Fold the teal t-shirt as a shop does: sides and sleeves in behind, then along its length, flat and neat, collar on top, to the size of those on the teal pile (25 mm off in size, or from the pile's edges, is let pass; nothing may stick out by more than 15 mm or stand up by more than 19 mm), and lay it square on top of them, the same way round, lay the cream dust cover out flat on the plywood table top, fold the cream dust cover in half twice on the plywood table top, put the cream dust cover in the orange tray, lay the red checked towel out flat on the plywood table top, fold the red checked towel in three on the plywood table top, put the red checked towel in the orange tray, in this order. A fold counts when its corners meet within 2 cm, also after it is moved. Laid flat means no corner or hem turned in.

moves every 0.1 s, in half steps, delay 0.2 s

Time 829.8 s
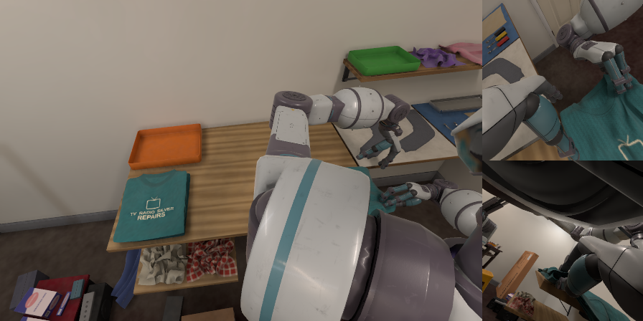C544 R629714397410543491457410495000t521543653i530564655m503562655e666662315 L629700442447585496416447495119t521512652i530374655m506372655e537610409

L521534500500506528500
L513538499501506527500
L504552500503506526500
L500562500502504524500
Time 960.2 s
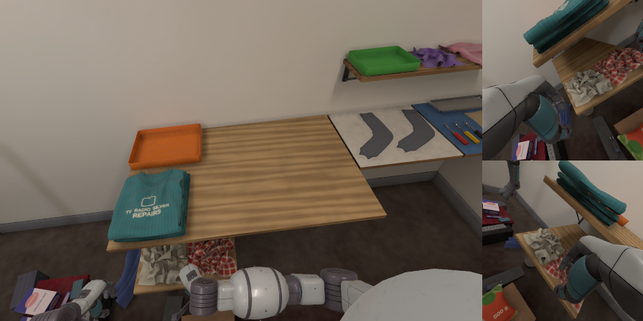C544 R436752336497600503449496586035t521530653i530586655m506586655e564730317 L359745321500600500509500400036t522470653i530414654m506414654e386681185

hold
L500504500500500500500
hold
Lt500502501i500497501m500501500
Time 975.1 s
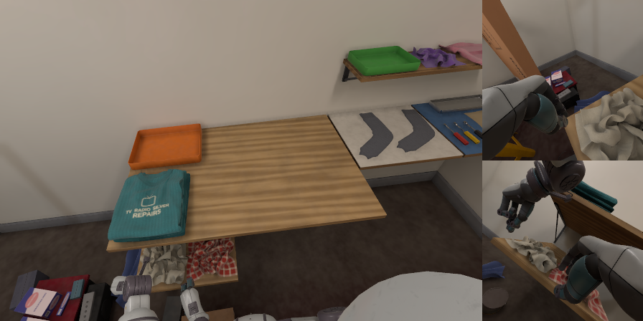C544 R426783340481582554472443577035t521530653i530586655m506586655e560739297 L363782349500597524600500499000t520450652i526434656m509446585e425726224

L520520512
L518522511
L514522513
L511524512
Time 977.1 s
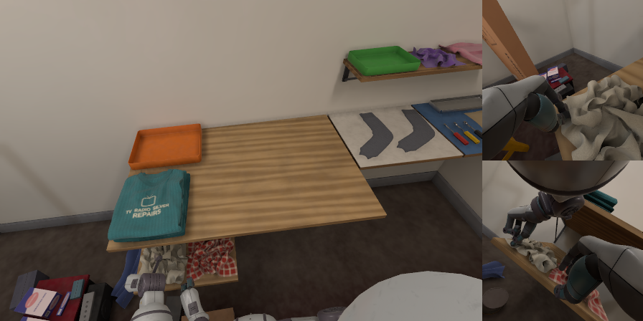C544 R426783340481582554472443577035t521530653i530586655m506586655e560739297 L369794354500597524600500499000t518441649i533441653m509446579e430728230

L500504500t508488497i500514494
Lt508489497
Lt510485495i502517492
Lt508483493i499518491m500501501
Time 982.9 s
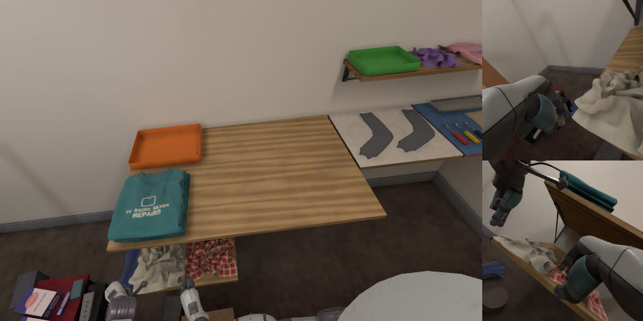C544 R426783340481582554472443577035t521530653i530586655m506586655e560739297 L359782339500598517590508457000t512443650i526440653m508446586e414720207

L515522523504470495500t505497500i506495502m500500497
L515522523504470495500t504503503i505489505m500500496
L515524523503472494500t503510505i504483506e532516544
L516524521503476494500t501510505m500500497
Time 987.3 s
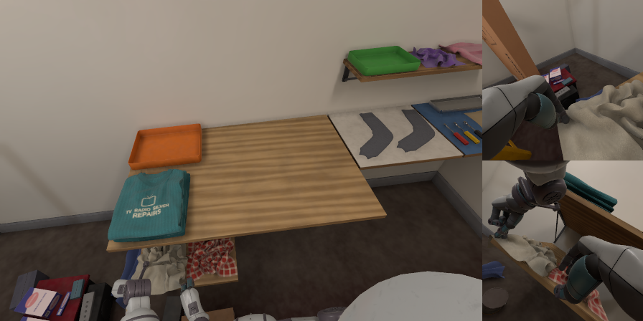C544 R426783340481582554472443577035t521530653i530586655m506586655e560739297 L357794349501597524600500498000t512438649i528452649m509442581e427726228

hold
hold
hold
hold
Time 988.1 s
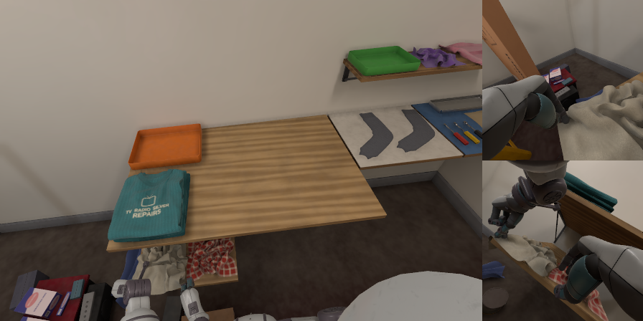C544 R426783340481582554472443577035t521530653i530586655m506586655e560739297 L357793349500597525600500498000t512438649i528452649m509442581e426726227

L500478488507496501500
L500492479516494500500
L502502467521494500500t511488495i501505497
L499502457522494499500t510492498i501501498m500500497
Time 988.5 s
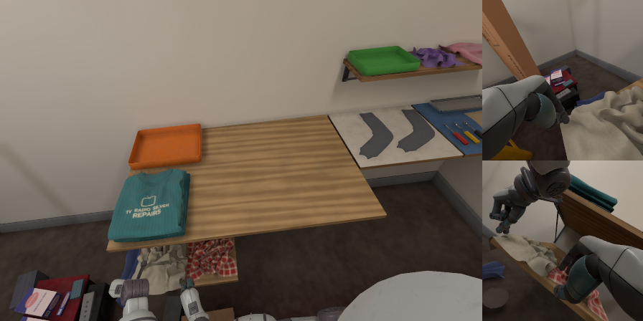C544 R426783340481582554472443577035t521530653i530586655m506586655e560739297 L357789347500596529600500501000t512438649i528452649m509442581e427727223

L499500453521494500500t509495500i501499499
L499502453519496501500t508494499i501500499m500500497e510512432
L501502461514496501500t507500501i501495502m500499497e507508443
L499502470512498500500t505507504i499488505
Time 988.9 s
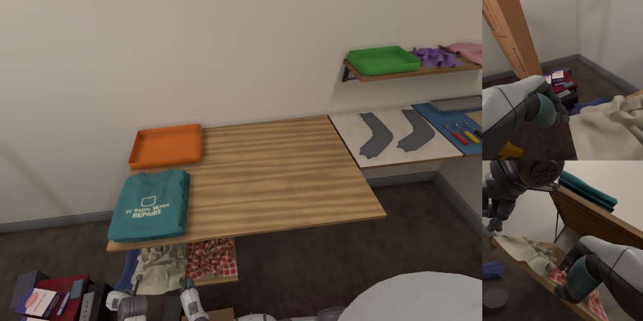C544 R426783340481582554472443577035t521530653i530586655m506586655e560739297 L357788339498591542600500504000t513438650i529450648m509441579e429731209

L499500487t505508504i500488505m500503499
Lt504507503m500504502
Lt505507502i501490504m500505505
Lt504506502m500503506
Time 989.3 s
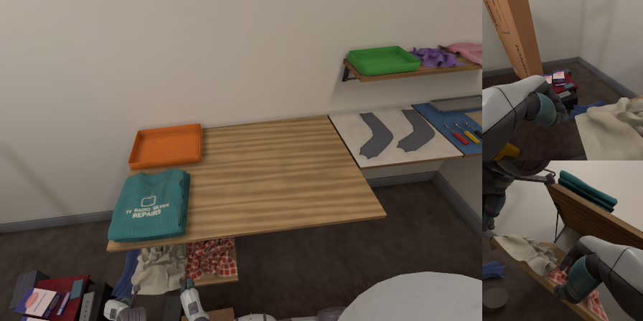C544 R426783340481582554472443577035t521530653i530586655m506586655e560739297 L357788335497588547600500505000t513441651i529447650m509442579e430731204

Lt504505502i502491504m500502506
Lt501505502i502492504m500500504
Lt502512504i502485506m500500504
Lt497527505i502468507m499499529
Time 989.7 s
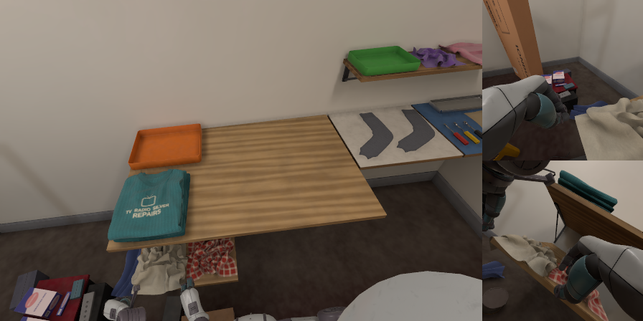C544 R426783340481582554472443577035t521530653i530586655m506586655e560739297 L357788335498588547600500505000t514443652i530443651m509445584e430731204

Lt501549502i504449504m498476557
Lt501555496i503452500m497434563
Lt504541495i501460495m498435540
Lt505526495i499477495m500456513
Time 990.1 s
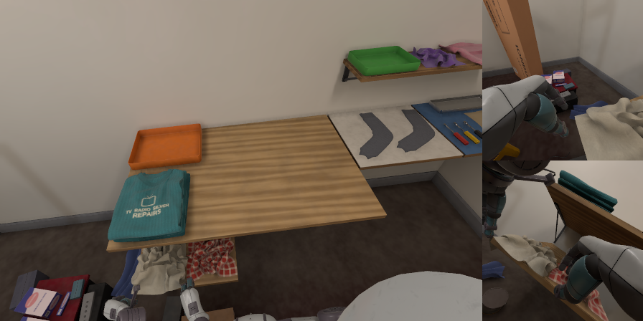C544 R426783340481582554472443577035t521530653i530586655m506586655e560739297 L357789335498588547600500505060t514488656i534393658m506422642e430731204

Lt504512498i498488497m500481500
Lt503506499i498496499m500488500
hold
Lt501500500i498500500m500496500
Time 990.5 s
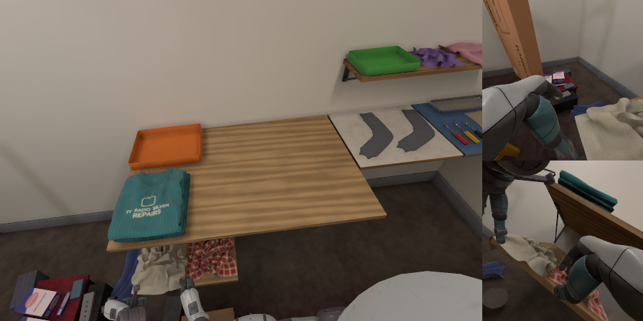C544 R426783340481582554472443577035t521530653i530586655m506586655e560739297 L357788335498588547600500505119t519514651i533370653m506374655e430731204

hold
Lt501500501i499500500
Lt501497501
L501502497t501490502i499504501m500504500
L502504495503498501500t501487502i499507501m500507500
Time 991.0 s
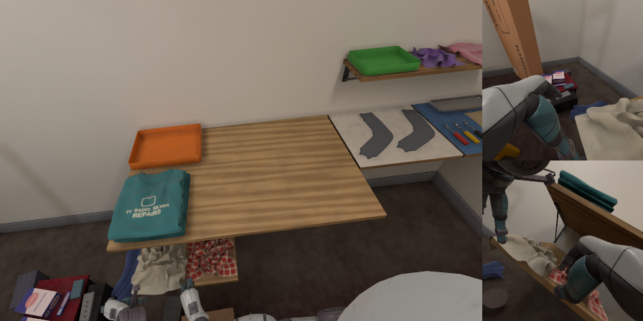C544 R426783340481582554472443577035t521530653i530586655m506586655e560739297 L357788335498588547600500505119t520514652i531370653m506370655e430731204

L501508490505498502500t501487501i499510501m500510500
L501510486509498500500i500510500m500510500
L499514482511498499500i500510500m500511500
L499514482512498500500i500510500m500511500
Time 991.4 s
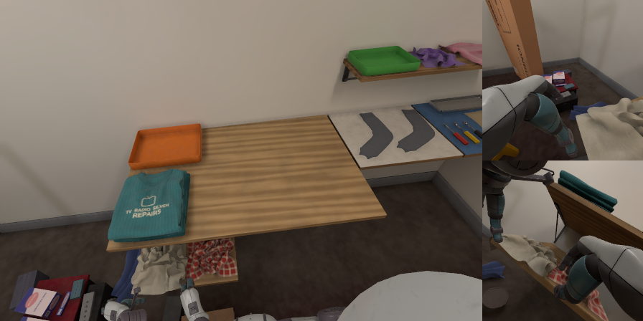C544 R426783340481582554472443577035t521530653i530586655m506586655e560739297 L357790333497587550600500506098t521499655i530381655m506380655e431732202

L502518483513498502500t500500498i500510500m500511500
L501516486514498501500t500496499i500511500m500511500
L499518487514498501500t500492500i500511500m500511500
L499518489514498501500t500490500i500511500m500511500
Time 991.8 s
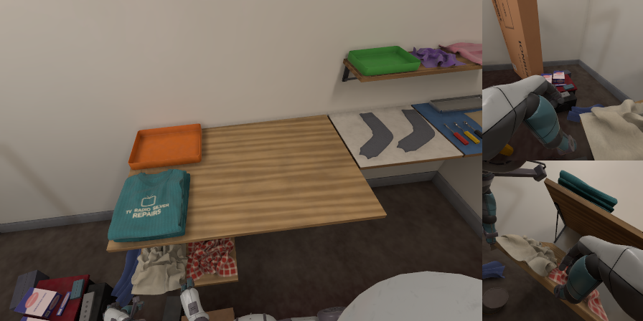C544 R426783340481582554472443577035t521530653i530586655m506586655e560739297 L357793330496582557600500508082t522496653i530394655m506394655e435734197

L499520489513498502500t500489500i500505500m500505500
L500520491512498500500t500489500i500505500m500505500
L500518496513498502500t500496500i500501500m500501500
L499518498514498501500t500493499i500508499m500505499
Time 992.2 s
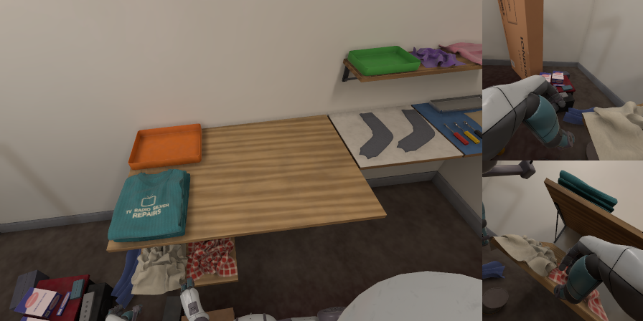C544 R426783340481582554472443577035t521530653i530586655m506586655e560739297 L357796328495576564600500509060t522484653i530404655m506404655e439736195

L500520500514500501500t499500500i500502500m500502500e516508500
L498518501514500501500t500497500
L497520502513500502500t500493500i500503500m500502500
L499522503512500500500t501481497i500511498m500506498
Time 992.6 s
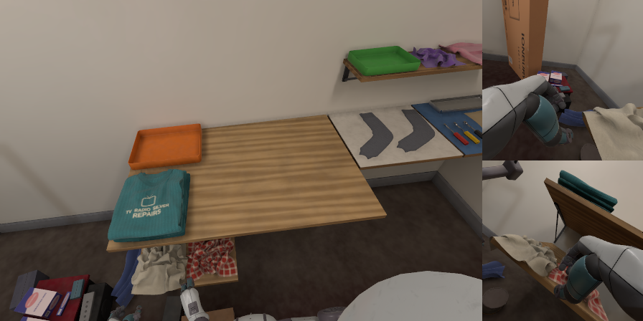C544 R426783340481582554472443577035t521530653i530586655m506586655e560739297 L356800329494570571600500509053t521480653i530408655m506407654e443738195

L498520505513500502500t500499500i500499500m499500500
L498520505513498502500m500498501
L498520508512498500500m500496501
L498516508512500500500
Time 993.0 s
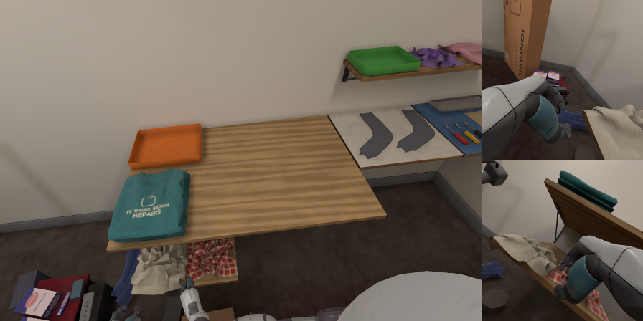C544 R426783340481582554472443577035t521530653i530586655m506586655e560739297 L356804330493563577600500509044t522473653i530410654m506408654e448740198

L498514508510500501500
L500512504
L501506506504500500500
hold
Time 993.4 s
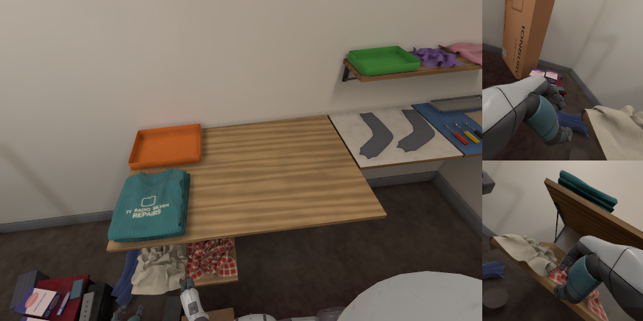C544 R426783340481582554472443577035t521530653i530586655m506586655e560739297 L356807332493558581600500509050t521477653i530407655m506407654e452742203

hold
hold
hold
Le525508516
L499500498e537512525
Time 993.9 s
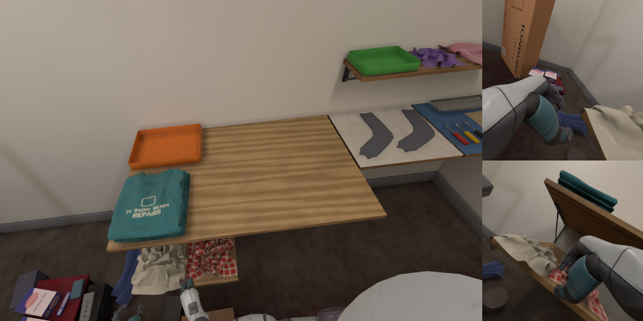C544 R426783340481582554472443577035t521530653i530586655m506586655e560739297 L356807332493557582600499509050t521477653i530407655m506407654e452742203

L500500500e542512529
L497498499499498503500e536510528
Le535508529
L500500500e534506527
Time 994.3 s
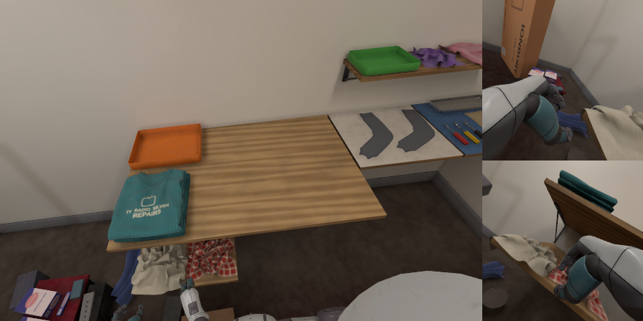C544 R426783340481582554472443577035t521530653i530586655m506586655e560739297 L356807332493557582600499509050t521477653i530407655m506407654e459744208

Le532506528
Le530506529
L500500500e531504531
L497500499t500497500i500503500m500502500e525502527
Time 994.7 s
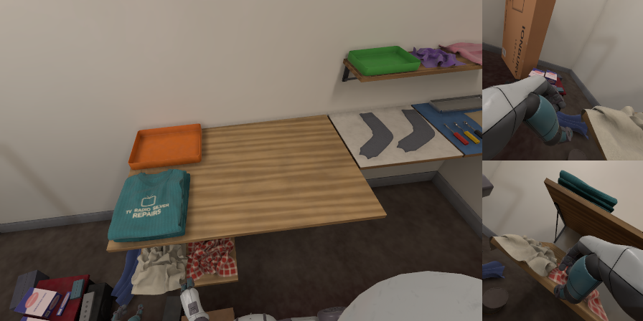C544 R426783340481582554472443577035t521530653i530586655m506586655e560739297 L356807332493557582600500509050t521477653i530407655m506407654e465745213

L499502498504500500500t500494500i500505500m500505500
L499504498507498501500i500505500
L500506500513500502500t500496500i500505500m500505500
L500506504517500502500t500496500i500504500m500505500
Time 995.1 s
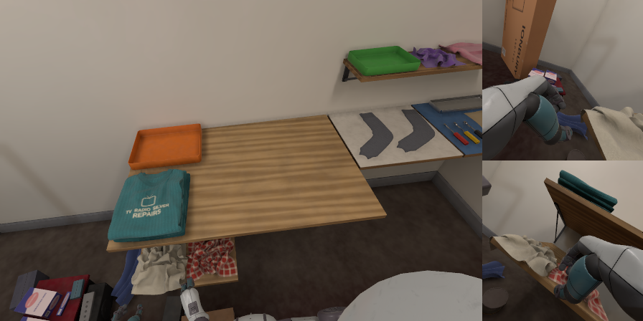C544 R426783340481582554472443577035t521530653i530586655m506586655e560739297 L355807332492555583600500509041t522472653i530412655m506411654e467745216

L497508504522500502500t500495499i500504499m500502499
L498510505523500501500t500501500i500501500m500501500
L497510506524500502500t500499500m500501500
L498508508524500502500t501490498i500506499m500504500
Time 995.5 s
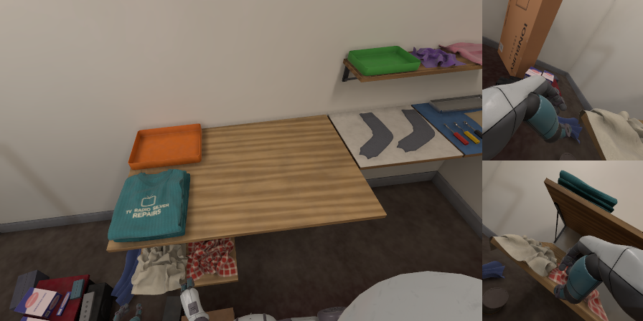C544 R426783340481582554472443577035t521530653i530586655m506586655e560739297 L355808333492543590600500509033t522468653i530416654m506414654e462744213

L499508510524500502500t500501500i501500500m500500501
L498508513522500502500t500502500i500499500m500500501
L498506513519500501500t499505501m500499500
L498504517514500501500
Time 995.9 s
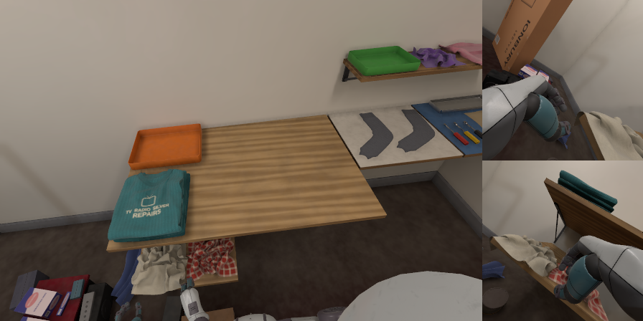C544 R426783340481582554472443577035t521530653i530586655m506586655e560739297 L355809335491528596600500510031t522467653i530417654m506416655e454742215

L498502517
L498500522503500501500
L498500524
L500502528
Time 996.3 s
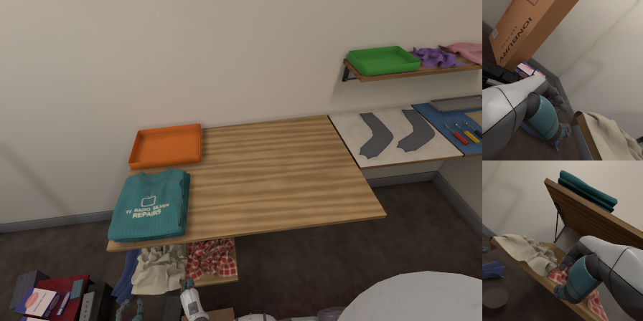C544 R426783340481582554472443577035t521530653i530586655m506586655e560739297 L354809339490521597600500510033t521469653i530416654m506416654e450740220

L497500531
L499502531
L496500530
L499502526
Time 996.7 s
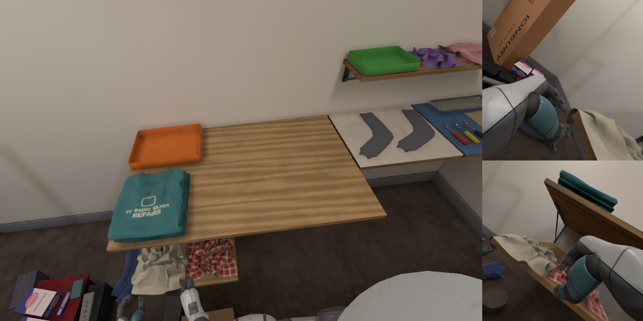C544 R426783340481582554472443577035t521530653i530586655m506586655e560739297 L354809345490521597600500510033t521469653i530416654m506416654e449738226

L497500520
L498500513
hold
L499500503
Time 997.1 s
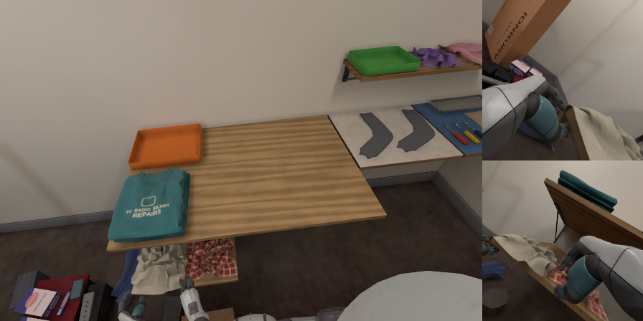C544 R426783340481582554472443577035t521530653i530586655m506586655e560739297 L353809349490521597600500510033t521469653i530416654m506416654e447736232

hold
hold
L499500503t500497500i500501500m500502500
L501500506500502500500t500495500i500504500m500505500
L500498509t500495500
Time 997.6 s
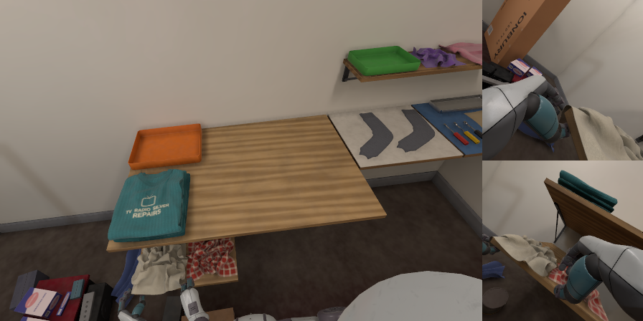C544 R426783340481582554472443577035t521530653i530586655m506586655e560739297 L353809350490521597600500510032t521468653i530416654m506416654e447736232

L500498509t500496500i500504500m500505500
Lt500497500i500504500m500505500
Lt500497500i500504500m500505500
Lt500497500i500504500m500505500
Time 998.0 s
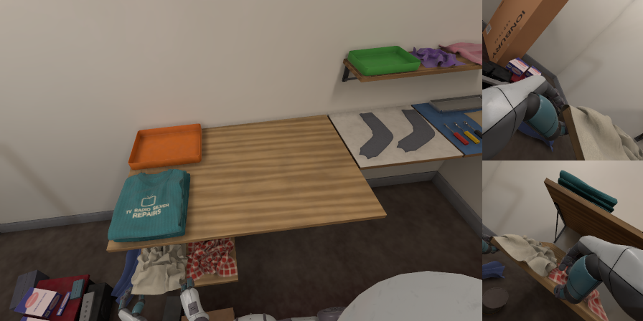C544 R426783340481582554472443577035t521530653i530586655m506586655e560739297 L354809351491521597600500509021t522463653i530421654m506422654e446735233

Lt500496500i500504500m500505500
Lt500496500i500504500m500505500
Lt500496500i500504500m500505500
Lt500496500i500505500m500505500
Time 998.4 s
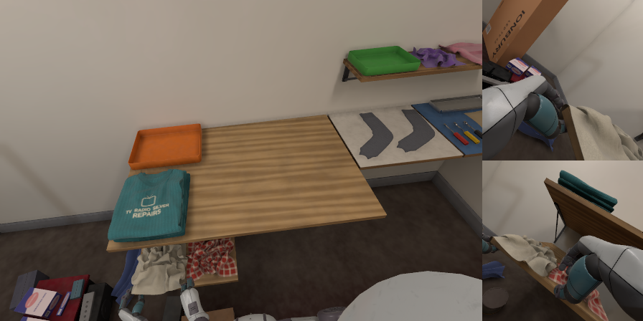C544 R426783340481582554472443577035t521530653i530586655m506586655e560739297 L354809351491521597600500509011t522459653i530426654m506429654e446735233

Lt500496500i500505500m500505500
Lt500496500i500505500m500504500
Lt500496500i500505500m500504500
Lt500496500i500505500m500505500
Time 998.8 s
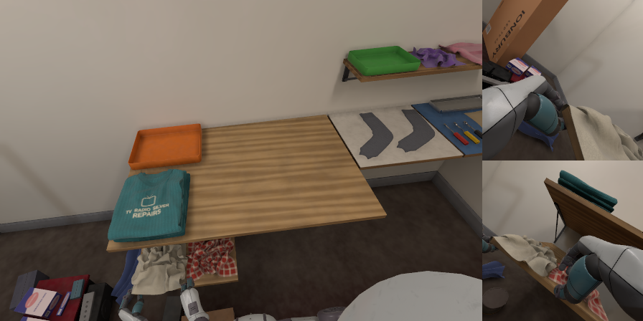C544 R426783340481582554472443577035t521530653i530586655m506586655e560739297 L354809351491521597600500509001t522454653i530432655m506435655e446735233

Lt500496500i500505500
Lt500495500i500506499
Lt500493500
Lt501492498i500507498m500503499
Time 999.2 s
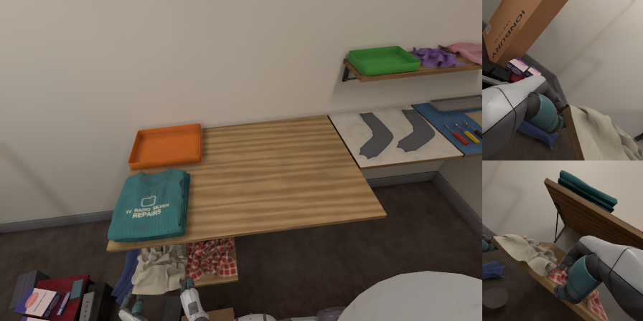C544 R426783340481582554472443577035t521530653i530586655m506586655e560739297 L354809351491521597600500509000t521453654i530435656m506439655e446735233

Lt502482494i499514495m500506497
Lt503478491i499517493m501507496
Li499516494
hold
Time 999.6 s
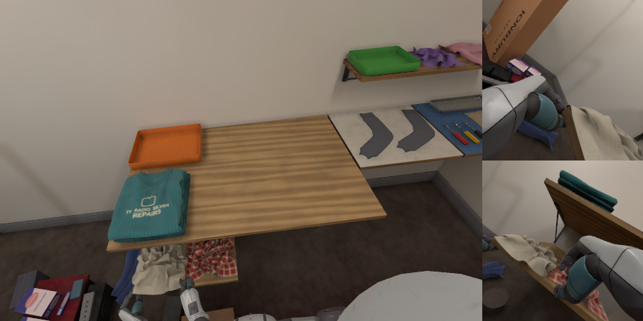C544 R426783340481582554472443577035t521530653i530586655m506586655e560739297 L354809351491521597600500509000t521452654i530436655m506441654e446735233

Lt502478492m500504498
hold
L498500501
L495500498
L489500497
